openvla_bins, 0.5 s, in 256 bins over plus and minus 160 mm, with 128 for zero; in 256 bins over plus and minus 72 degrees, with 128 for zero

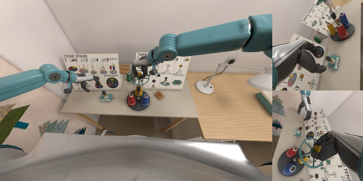R 20 -84 511, 0 55 83, -80 -50 33, 23, tips 15 28 124, 24 66 126, 7 67 125. L -282 -21 591, 0 55 83, -68 61 -40, 52, tips 15 -13 125, 23 -80 126, 6 -81 125. Base. Head 3 56. Camera 1531, 0 -55 -83

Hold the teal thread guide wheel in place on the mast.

128 128 128 128 120 116 24 128 128 128 128 128 128 128 128 128 128 128 128 128 128 128 139 128 128 128 128 128 128 128 128 128 128 128 128 128 128
